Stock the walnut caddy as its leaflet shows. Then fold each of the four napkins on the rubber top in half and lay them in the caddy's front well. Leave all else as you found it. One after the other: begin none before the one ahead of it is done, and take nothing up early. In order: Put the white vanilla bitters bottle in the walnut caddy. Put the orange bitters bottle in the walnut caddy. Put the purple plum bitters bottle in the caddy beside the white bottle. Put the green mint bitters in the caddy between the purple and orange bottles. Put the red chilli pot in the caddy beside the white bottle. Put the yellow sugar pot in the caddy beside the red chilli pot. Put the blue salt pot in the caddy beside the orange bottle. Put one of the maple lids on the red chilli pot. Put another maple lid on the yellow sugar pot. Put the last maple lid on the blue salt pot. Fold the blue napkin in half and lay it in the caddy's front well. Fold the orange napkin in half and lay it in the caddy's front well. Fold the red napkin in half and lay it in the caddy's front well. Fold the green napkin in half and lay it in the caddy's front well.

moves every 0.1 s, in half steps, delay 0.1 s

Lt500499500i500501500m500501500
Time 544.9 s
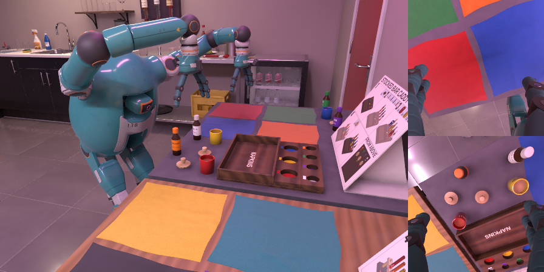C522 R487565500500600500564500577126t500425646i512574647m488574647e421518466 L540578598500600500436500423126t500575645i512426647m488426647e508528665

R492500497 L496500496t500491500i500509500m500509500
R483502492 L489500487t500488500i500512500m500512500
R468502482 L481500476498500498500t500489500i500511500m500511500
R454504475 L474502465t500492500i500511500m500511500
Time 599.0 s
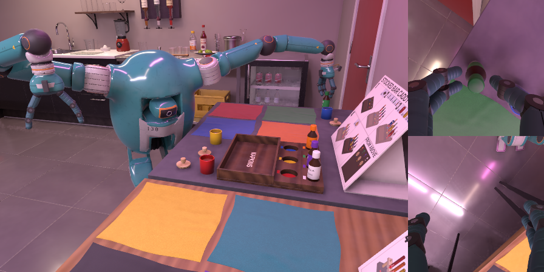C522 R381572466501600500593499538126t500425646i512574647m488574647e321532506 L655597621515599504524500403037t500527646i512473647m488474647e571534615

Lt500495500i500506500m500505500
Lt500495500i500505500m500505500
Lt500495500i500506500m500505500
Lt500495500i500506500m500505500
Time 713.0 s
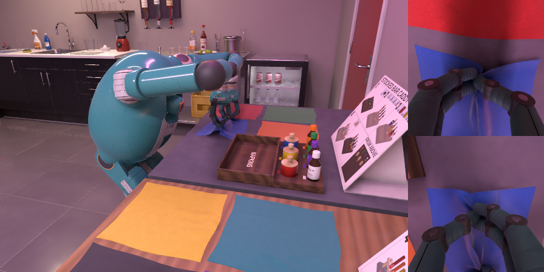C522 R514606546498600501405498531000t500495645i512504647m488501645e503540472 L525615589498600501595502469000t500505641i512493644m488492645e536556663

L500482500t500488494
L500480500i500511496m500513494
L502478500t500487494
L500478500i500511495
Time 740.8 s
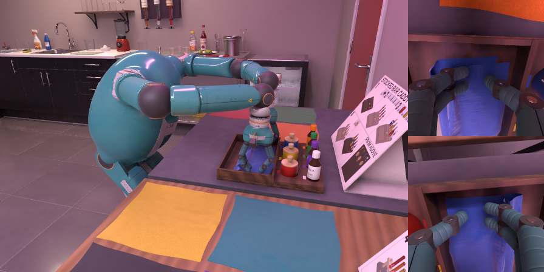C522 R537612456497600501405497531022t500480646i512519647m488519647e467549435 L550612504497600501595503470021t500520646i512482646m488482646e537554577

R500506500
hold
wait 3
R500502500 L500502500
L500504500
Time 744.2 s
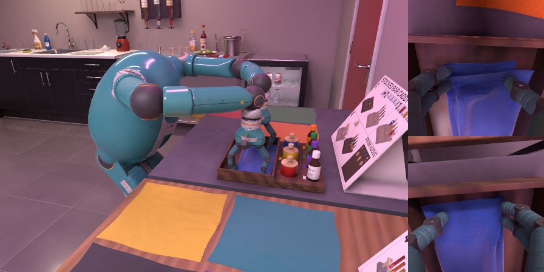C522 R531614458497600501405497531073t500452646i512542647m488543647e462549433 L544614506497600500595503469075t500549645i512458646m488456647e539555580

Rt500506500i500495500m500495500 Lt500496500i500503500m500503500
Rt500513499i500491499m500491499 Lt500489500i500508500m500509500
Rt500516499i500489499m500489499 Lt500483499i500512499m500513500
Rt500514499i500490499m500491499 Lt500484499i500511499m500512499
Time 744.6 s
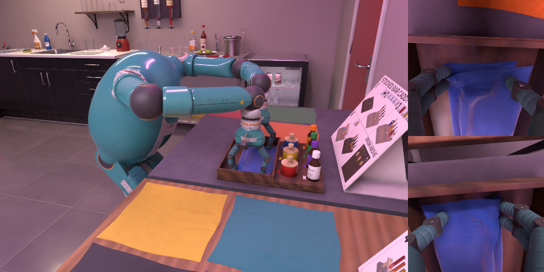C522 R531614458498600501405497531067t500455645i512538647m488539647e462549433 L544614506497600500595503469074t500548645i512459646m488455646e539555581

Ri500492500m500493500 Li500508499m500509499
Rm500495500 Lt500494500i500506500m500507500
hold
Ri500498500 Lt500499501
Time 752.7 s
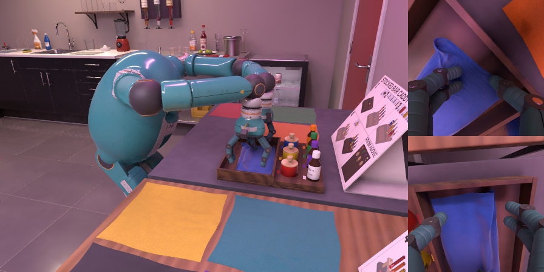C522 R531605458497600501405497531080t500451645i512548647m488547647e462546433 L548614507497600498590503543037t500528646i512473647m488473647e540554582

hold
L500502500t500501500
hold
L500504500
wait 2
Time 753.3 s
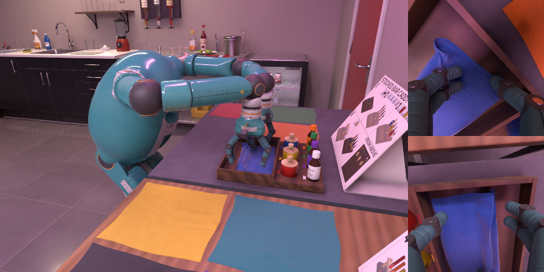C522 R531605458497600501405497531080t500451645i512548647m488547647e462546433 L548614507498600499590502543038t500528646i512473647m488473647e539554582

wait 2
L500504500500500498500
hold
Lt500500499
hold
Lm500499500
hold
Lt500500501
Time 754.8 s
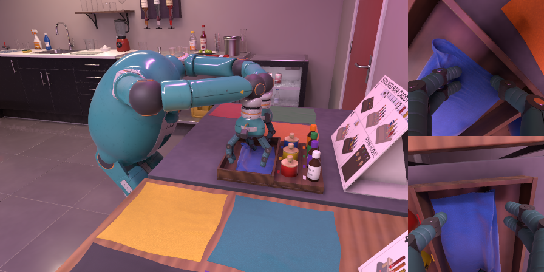C522 R531605458497600501405497531080t500451645i512548647m488547647e462546433 L548614507499600499592501539041t500529645i512472646m488472646e540554582

L496504504502514500500t500506500i500493500m500496500
L496504504500514500500t500505500i500493500m500498500
L496502504500512500500t500506500i500492500m500496500
L494502503500512498500i500493500m500496500
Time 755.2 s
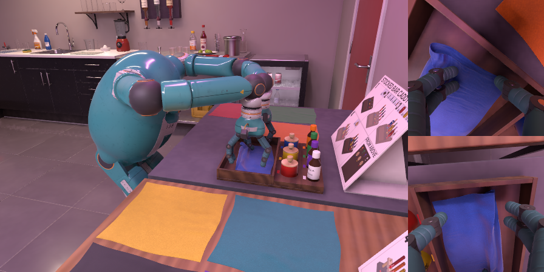C522 R531605458497600501405497531080t500451645i512548647m488547647e462546433 L547614507499600499596501529050t500535645i512467646m488469646e540554582

L494504501500512498500t500506500i500492500m500494500
L496504502500510500500t500503500m500494500
L496502502500508500500t500499500
Lt500498500i500500501m500501500
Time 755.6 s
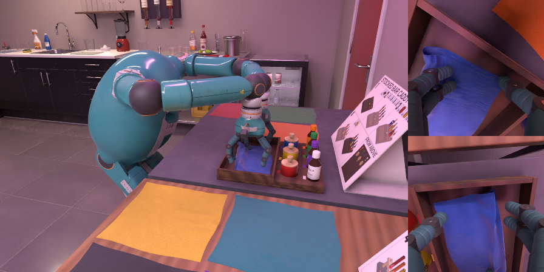C522 R531605458497600501405497531080t500451645i512548647m488547647e462546433 L546614508499600499598501522061t500540645i512460646m488464646e540554583

Li500503500
Lm500503500
hold
L500500500
Lt500501500i500501500m500499500
L502496500t500502500i500499500m500496500
L502492500t500503500m500495500
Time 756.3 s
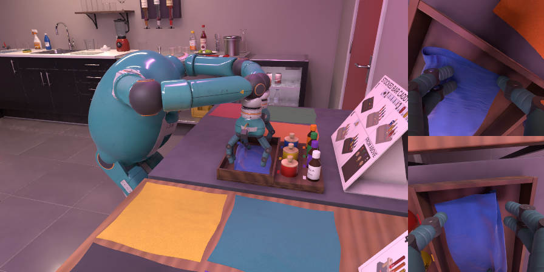C522 R531605458497600501405497531080t500451645i512548647m488547647e462546433 L545614508499600500598501521058t500539645i512462646m488465646e540554583

L500486500
L500480500
L500474500
L500470500
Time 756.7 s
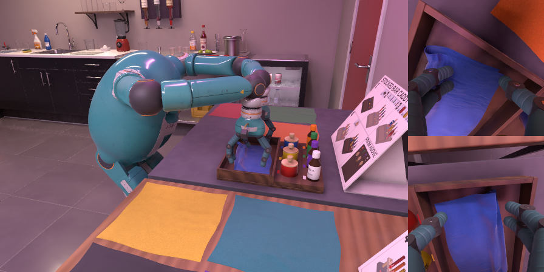C522 R531605458497600501405497531080t500451645i512548647m488547647e462546433 L546611508500600500598501521063t500541645i512461646m488461646e540553583

L500464500
L500460500
L500462500
L500468500
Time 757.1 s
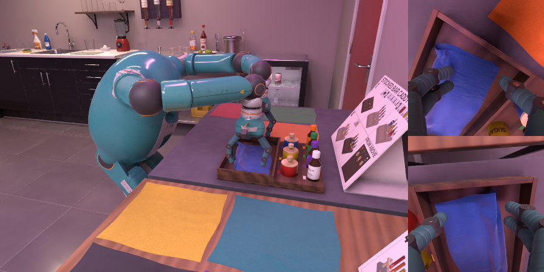C522 R531605458497600501405497531080t500451645i512548647m488547647e462546433 L546603508500600500598500521063t500541645i512461646m488461646e540549583

L500476500
L500482500
L500488500
L500494500
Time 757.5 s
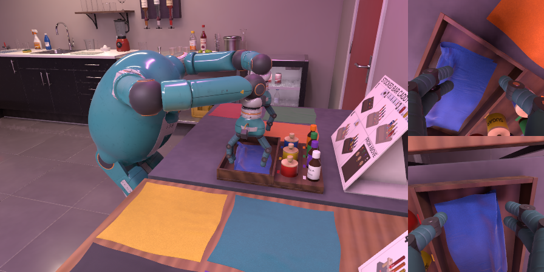C522 R531605458497600501405497531080t500451645i512548647m488547647e462546433 L546598508500600500598501521063t500541645i512461646m488461646e539546583

hold
hold
hold
R504484504t500508500i500492500m500492500 L505496511500504500500t500495500i500505500m500505500
R505468511t500512500i500488500m500488500 L510490523500510502500
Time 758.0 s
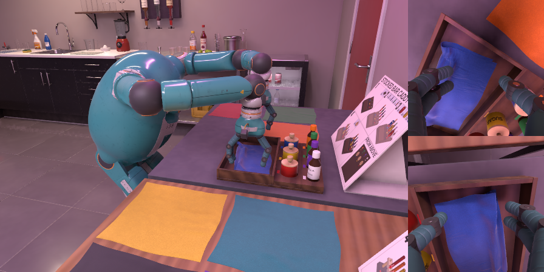C522 R531605458497600501405497531080t500451645i512548647m488547647e462546433 L546597508500600500598500520063t500541645i512461646m488461646e539545583

R508448521500500498500i500488500m500488500 L518480540500516502500t500495500
R513438532t500510500i500488500m500488500 L524474553500520500500t500495500i500505500m500505500
R519442546500502498500t500501500i500498500m500498500 L527472561500524500500t500495500m500505500
R528456559t500505499i500496499m500496499 L529474564502526502500t500495500i500504500
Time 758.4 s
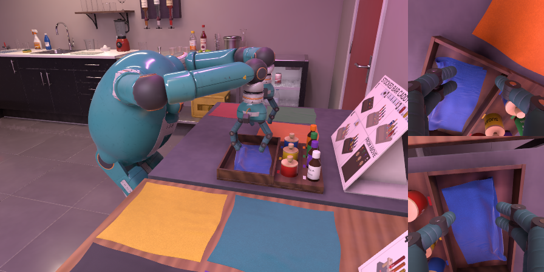C522 R533594463498600501405498531053t500464646i512534647m488534647e464543435 L550593517499600499600501508052t500535645i512466646m488466646e543543590

R534472574t500505500i500496500m500497500 L535478564502524502500i500502500m500502500
R537484583t500504500i500497500m500497500e562488541 L539482563500520500500i500502500m500502500
R539488585i500498500m500498500 L542488561500516500500t500497500i500502500m500502500
R539486585t500502500i500498500m500498500 L544492561502514500500t500500501i500501500m500501500
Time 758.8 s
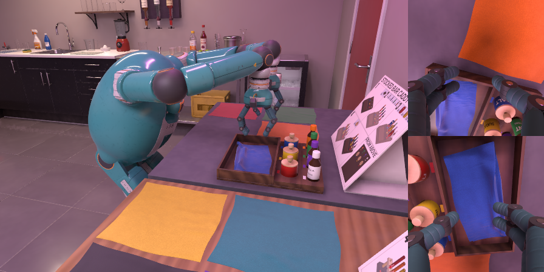C522 R541588479498600501405498531046t500468645i512531646m488531647e476541441 L558588531499600500600501491045t500531645i512469646m488469646e546542602

R537488583t500506499i500496499m500495499 L546498561502512500500t500501500
R539488583t500502500i500499500m500499500 L548498560500512500500t500501500
R541490583t500499500 L548498560500512500500
R543492581 L550498562500512500500
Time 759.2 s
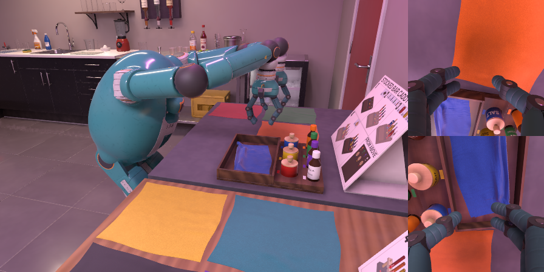C522 R550585497498600501405498531040t500471645i512529646m488528646e489540453 L568587544498600500598502481044t500531646i512470646m488470646e547542613

R550496578e550490574 L550498562500512500500
R556500573 L548498562500512500500
R561502569 L546498561500510500500
R563506567 L546500559500510500500
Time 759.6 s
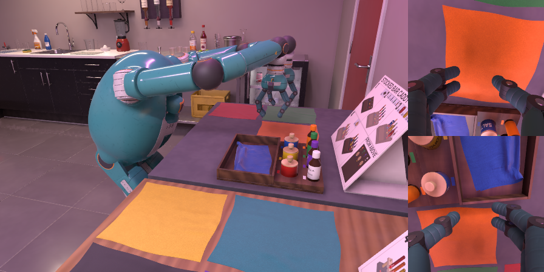C522 R561584514498600501405498532044t500469645i512529646m488529646e501539469 L579587557498600500596502473044t500531646i512470646m488470646e548542622

R564510561 L546504557
R563512551 L542504553
R551512534 L532504540
R538512518 L523504529
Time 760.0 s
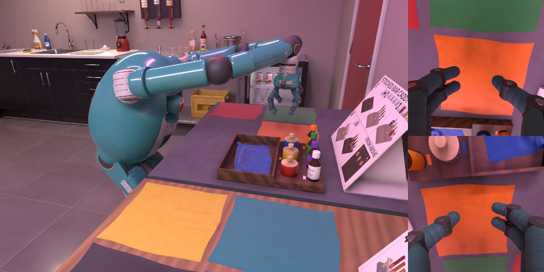C522 R575587526498600501405497531044t500469645i512529646m488529646e509540490 L589588568498600500595502469044t500531646i512470646m488470646e547543628

R521508506 L511502513
hold
L500500500
hold
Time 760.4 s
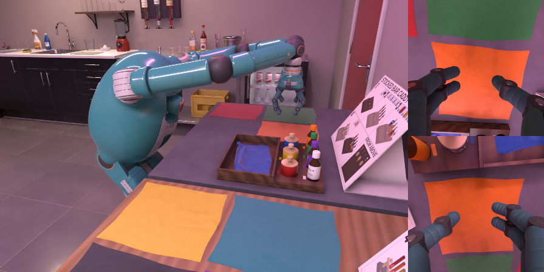C522 R579588527498600501405498531044t500469645i512529646m488529646e511541500 L591588571498600500595502469044t500531646i512470646m488470646e547543629

R500502500 L500502500
R500512500 L500512500
R498524498 L500526498
R498542496 L500542498
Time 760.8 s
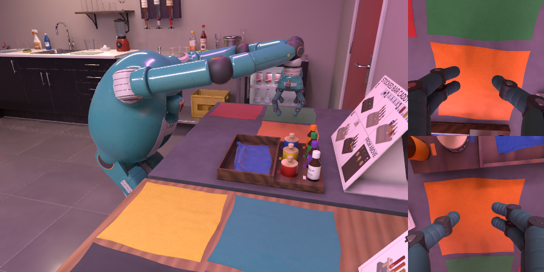C522 R579590527499600501405498531044t500469645i512529646m488529646e511541499 L591590571498600500595502469044t500531646i512470646m488470646e547544629

R498556496 L498556498
R496564496e498528478 L498566500
R496566496 L498566498
R496564496 L500564498500500498500
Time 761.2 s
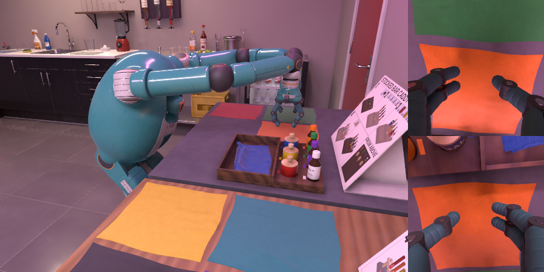C522 R578602526499600501405498531044t500469645i512529646m488529646e511547495 L591602571498600501595502469044t500531646i512470646m488470646e548549631

R496562496 L500562498
R498548496 L498548498500500500500
R498534498 L498532500
R498516500 L500516502
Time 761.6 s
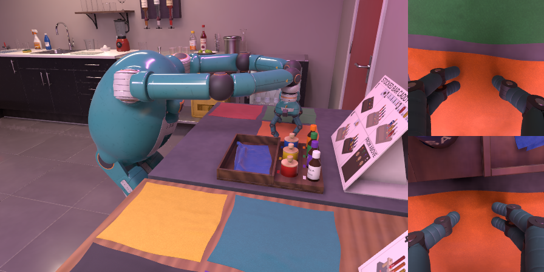C522 R577613525498600501405498531044t500469645i512529646m488529646e511554493 L591613570498600501595502469044t500531646i512470646m488470646e548555631

hold
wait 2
R500500500 L500502500
R500502500
R500504500 L500504500
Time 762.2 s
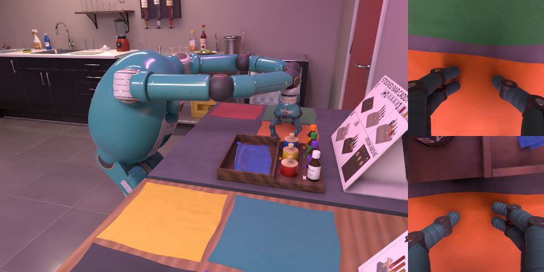C522 R577615525499600501405498531044t500469645i512529646m488529646e511555492 L590615570498600501595502469044t500531646i512470646m488470646e548556631

R500506500 L500504500
R500506500 L500506500
R500504500 L500506500
R500506500
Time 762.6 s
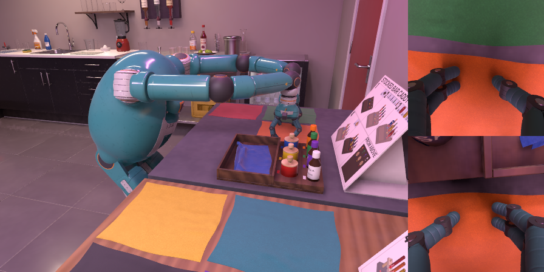C522 R577616525499600501405499531043t500469645i512529646m488529646e511555492 L591616570498600501595502469044t500531646i512470646m488470646e548556631

L500506500
hold
Rt500500501
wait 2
L500504500500500500500t500501500
R500504500500500498500 L500504500500500498500i500500501
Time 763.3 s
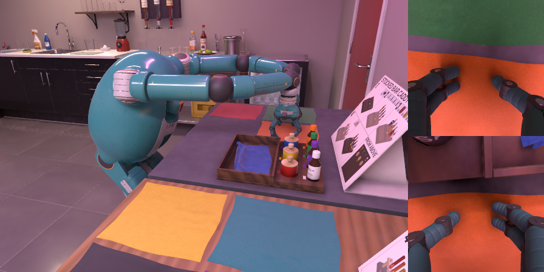C522 R577616525499600501405499531043t500469645i512529646m488529646e511555492 L591616570499600500595501469044t500531645i512470646m488470646e548556631

hold
L500506500m500500501
R500506500 L500506500
L500504500
hold
Rm500501500 Lm500499500
Rt500499500i500501501
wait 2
Lm500498500
Ri500502501
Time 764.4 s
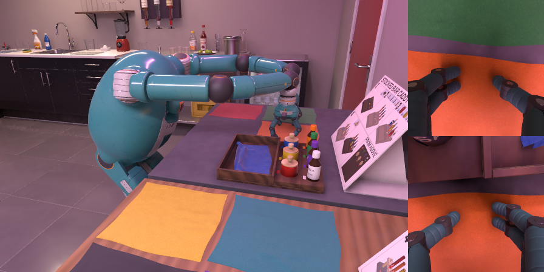C522 R577616525500600501405500531044t500469646i512529646m488530646e510555491 L590616570499600501595501469044t500532645i512471647m488470647e548556632

Li500499500
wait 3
R500504500 L500506500
Ri500503500 Li500498501
Lm500500501
hold
Ri500503501
hold
R500506500 L500506500500500502500
Rt500502500i500499500m500499500 Lt500499500i500501500m500502500
Rt500505499i500496500m500496500 Lt500495499i500504499m500504499
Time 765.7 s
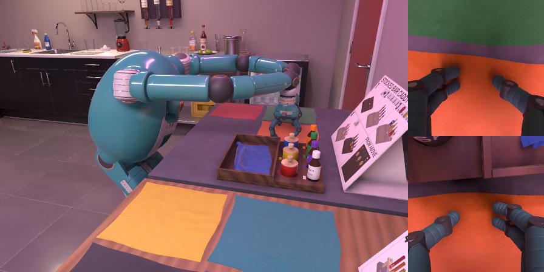C522 R577616525500600501405500531044t500469646i512530647m488530646e510555491 L590616570498600501595502469044t500532645i512471647m488470647e548556631

Rt500509498i500494499m500494499 Lt500499500i500501500m500501500
Ri500494499 Lt500496499i500504499m500504499
Rt500506499i500493499m500495499 Lt500493499i500506499m500506499
Rt500495502i500499501m500503501
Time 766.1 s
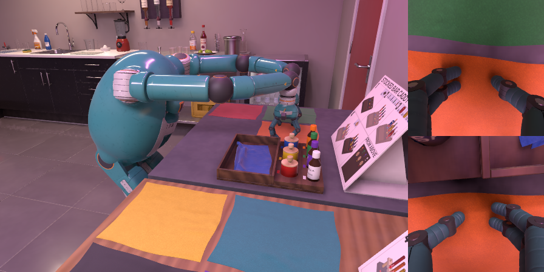C522 R577616525500600501405500531033t500477644i512529646m488525646e510556491 L590616570498600501595502469040t500529645i512472646m488471646e548556631

R504504498498500498500t500496502i500497501m500502501 Lt500494499i500506499m500506499
Rm500502501 Lt500495499i500505499m500506499
R502506498t500501500i500499500 Li500505499m500506499
R502506498500500500500t500505499i500496499m500497499 Lt500497500i500505500m500505500
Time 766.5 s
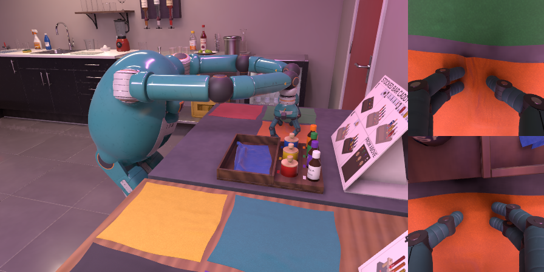C522 R577616525500600500405500531037t500473646i512529647m488526647e510555491 L590616570498600500595502469028t500522644i512477645m488477645e548557631

Rt500508498i500493499m500494499 Lt500497500m500504500
Rt500501500i500499500m500499500 Lt500498500
Rt500502500i500496500m500498500
Rt500496501i500495500m500501501 Lt500501501i500503500m500500501
Rt500499501m500499501
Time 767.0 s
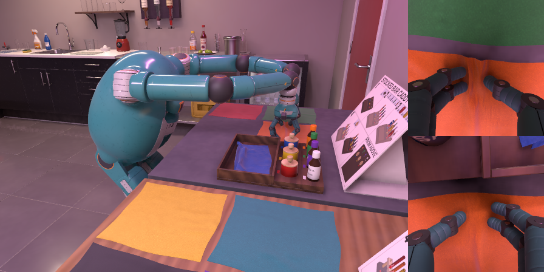C522 R577616525500600500405500531032t500477645i512528647m488523647e510556491 L590616570498600501595502470023t500520644i512479646m488481646e548557631

Lt500502501i500501501m500499501
R502506498t500503500i500498500m500499500 Lt500503501i500500501m500497501
Rt500507498i500495499m500496499 Lt500503501i500499501
Rt500509497i500493498m500494498
Rt500498500i500493500m500499500 Lm500497500
Rt500499501i500498500m500500501 Lt500499500i500501500m500501500
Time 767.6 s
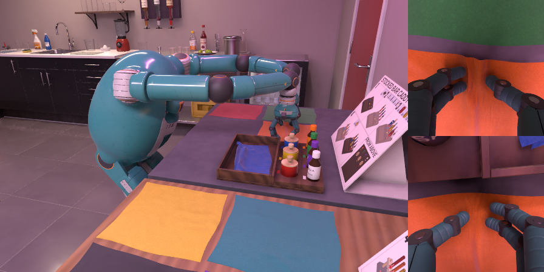C522 R577616525500600500405500531024t500482644i512527646m488520646e510556491 L590616570498600501595502470026t500522645i512478646m488479646e548556631

Rt500501500i500497500m500499500 Lt500496499i500504499m500504499
Rt500500501i500499500m500499500 Lt500493498i500506498m500507498
Rt500504499i500496499m500497499
Rt500505499i500493499m500495499 Lt500495499i500506499m500504499
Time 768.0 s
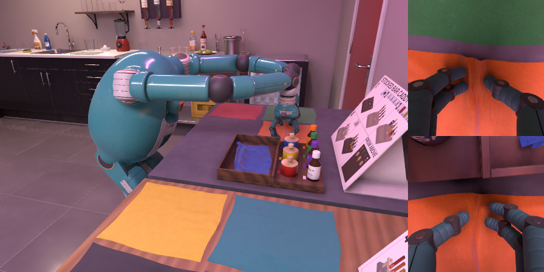C522 R577616525500600500405500531023t500482645i512526646m488519646e510556491 L590616570498600501595502469019t500518644i512480646m488483645e548556631

Lt500498500
Rt500504499m500496499 Lt500498500i500504500m500502500
Rt500494502i500494501m500503501
Rt500493502 Lt500501501i500500501m500500501
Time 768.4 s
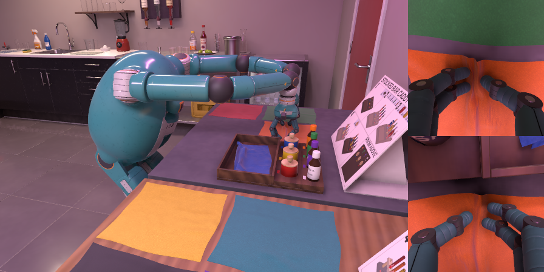C522 R577616525500600500405500531015t500487644i512523646m488515645e510556491 L590616570499600501595502469013t500515644i512484645m488486645e548557631

Ri500493501
Ri500493500 Lt500502501m500499501
R502502500500500500500i500492499 L502502500
hold
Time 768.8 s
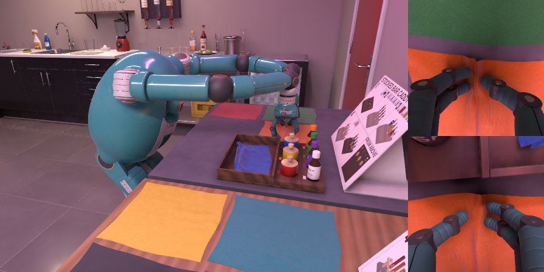C522 R577615525500600500405500531023t500480646i512522648m488519646e510555491 L590616570499600500595501469013t500515644i512485645m488486645e548557631

Ri500493498
Ri500496499
Ri500499499 L500502500
Ri500503500
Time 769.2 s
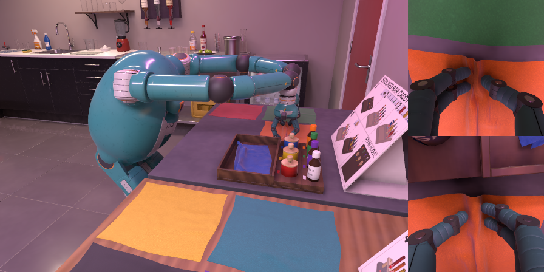C522 R577616525500600500405500531019t500480645i512515646m488519646e511555491 L590616570499600500595502469014t500515644i512484646m488485646e548556631

Ri500504500
Rt500499500
hold
Rt500504500i500496500m500496500 Lt500499500i500501500m500501500
Lt500494498i500505499m500505499
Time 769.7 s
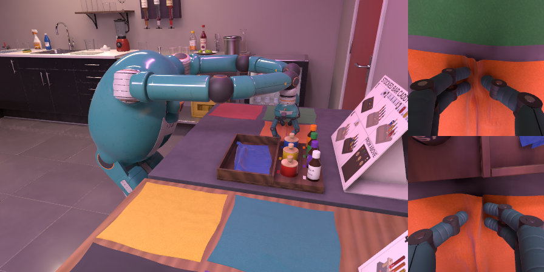C522 R577616525500600500405500531021t500480645i512518646m488519646e510555491 L590616570499600500595502469014t500515644i512484646m488485646e548556631

Rt500502500i500499500m500499500 Lt500487495i500510497m500510497
Rt500508497i500495498m500494498 Lt500484493i500513495m500513495
Rt500515494i500490496m500489496 Lt500488495i500510496m500510496
Rt500517492i500487495m500487495 Lt500494498i500506498m500506498
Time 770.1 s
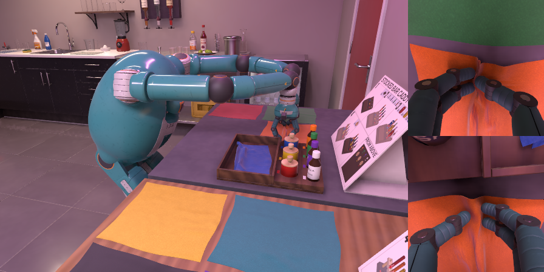C522 R577616525500600500405500531011t500486644i512514645m488514646e510555491 L590617570498600501595502469000t500507641i512491644m488492644e548557631

Rt500513494m500489496 Lt500493497i500506498m500507498
Rt500509496i500491497m500492497 Lt500491496i500509497m500509497
Rt500509496 Lt500490495m500510496
Ri500491497 Lt500489495i500510497
Rt500510496i500490497 Lm500510496
Rm500492497
Ri500490496 Lt500488495i500510496m500511496
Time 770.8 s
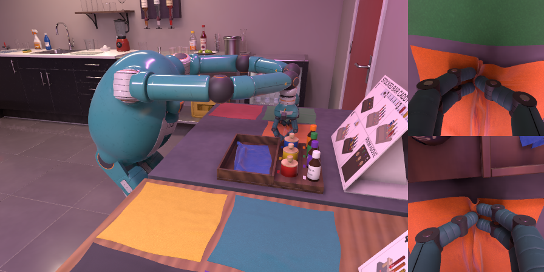C522 R577616525500600500405500531000t500494642i512508645m488507644e510555491 L590616570499600500595502469000t500507642i512492645m488492645e548557631

Rt500511495i500489496m500491497
Lt500488494
Rt500512494m500490496 Lt500487494i500511496m500512495
Ri500489495
Li500511495
Lm500513495
R500500500 Li500512495
R500496500 L500498500
R500492498 L500494500t500486493m500513494
R500486498 L500488500
R500480500 L500480500
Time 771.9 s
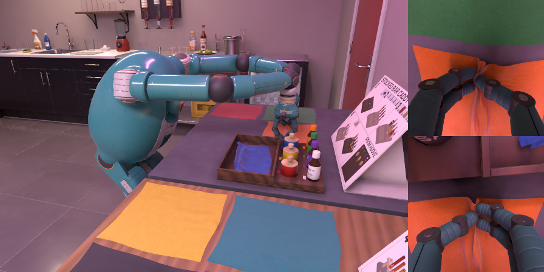C522 R577615525500600500405500531000t500494643i512508645m488507644e510555491 L590616570498600501595502469000t500507643i512492645m488492646e548556631

R500476500 L500476500
R500474500 L500472500
R500472500 L500470500
R500470500 L500470500
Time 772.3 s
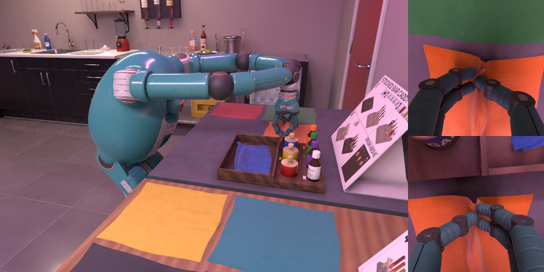C522 R577610525500600500405500531000t500494643i512508645m488507644e510553491 L590611570499600500595502469000t500507643i512492645m488492646e548554631

R500474498 L502474500
R500480498 L502480500i500511495m500513494
hold
hold
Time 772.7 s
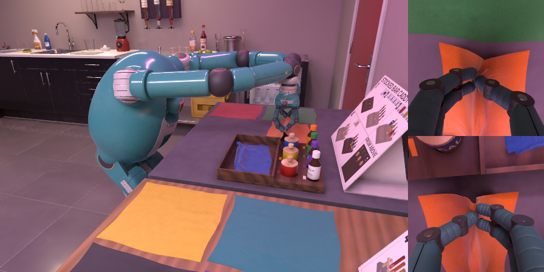C522 R577605525500600500405500531000t500494643i512508645m488507644e510550491 L590606570499600500595501469000t500506643i512493645m488492646e548551631

hold
R500500500
hold
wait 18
R500486500 L500486502
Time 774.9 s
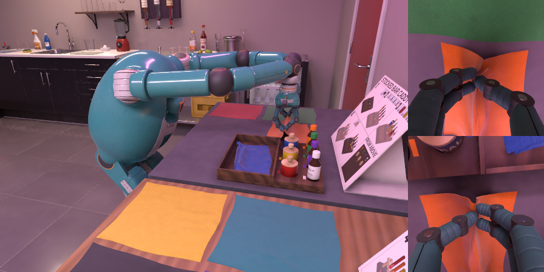C522 R577604525500600500405500531000t500494643i512508645m488507644e510550492 L590605570499600500595502469000t500506643i512493645m488492646e548551631

R500470500 L498468502
R498448500 L498448502
R496434500 L496434502500500498500
R490430499 L488430499
